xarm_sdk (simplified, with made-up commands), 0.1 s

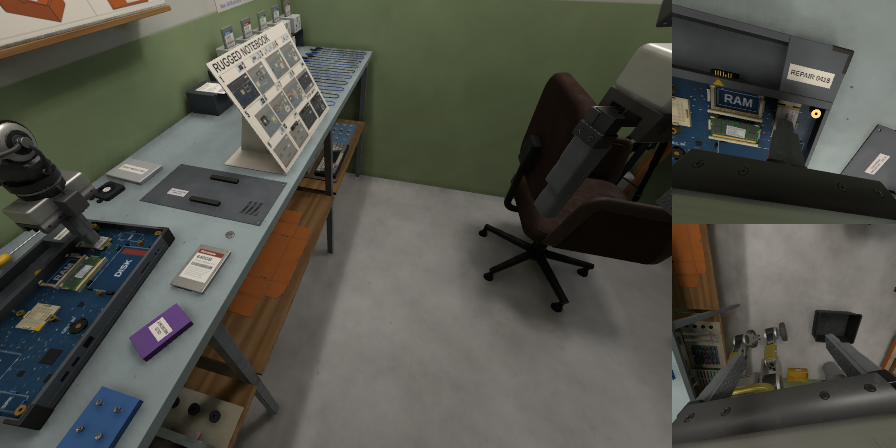R 306 -265 1140, 0 0 -100, 0 -100 0, 110. L 495 476 894, 0 0 -100, 98 -18 0, 0. Base. Camera 120 -2 1312, 69 -2 -72, -3 -100 0
right.set_servo_cartesian([305.5, -264.7, 1140.4, 180.0, -0.1, -0.1])
right.set_gripper_position(850)
left.set_servo_cartesian([495.3, 476.3, 893.8, -179.9, -0.1, 79.8])
left.set_gripper_position(0)
base.move(0.0, 0.0, 0.0)

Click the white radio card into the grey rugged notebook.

left.set_servo_cartesian([495.3, 476.3, 888.8, -179.9, -0.1, 79.8])
base.move(-0.2, 0.0, 0.0)
